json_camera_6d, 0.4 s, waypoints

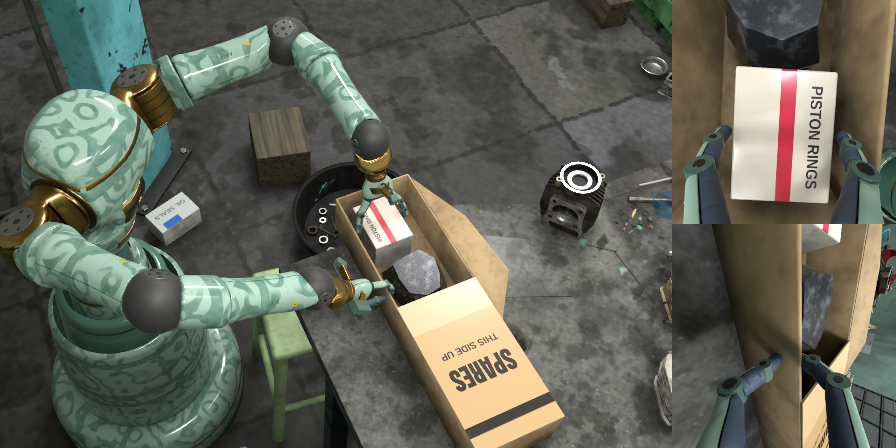R 84 122 1279, 68 13 72, 61 -65 -45, 5, tips 0 -6 96, 0 9 97. L 84 -5 1373, 14 80 59, -91 34 -24, 83, tips 0 47 97, 0 -46 97. Camera 1181, 2 -59 -81
{"right": {"position": [0.084, 0.122, 1.279], "rotation": [-0.409, -0.745, 0.527, 0.605, -0.654, -0.454], "gripper": 0.005, "thumb": [0.000, -0.006, 0.096], "index": [0.000, 0.009, 0.097]}, "left": {"position": [0.084, -0.005, 1.373], "rotation": [0.386, 0.502, -0.774, -0.912, 0.337, -0.236], "gripper": 0.083, "thumb": [0.000, 0.047, 0.097], "index": [0.000, -0.046, 0.097]}}

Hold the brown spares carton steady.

{"right": {"position": [0.084, 0.119, 1.275], "rotation": [-0.409, -0.745, 0.527, 0.602, -0.654, -0.457], "gripper": 0.024, "thumb": [0.000, -0.019, 0.096], "index": [0.000, 0.020, 0.096]}, "left": {"position": [0.080, -0.051, 1.314], "rotation": [0.386, 0.502, -0.774, -0.912, 0.337, -0.235], "gripper": 0.083, "thumb": [0.000, 0.050, 0.097], "index": [0.000, -0.049, 0.097]}}
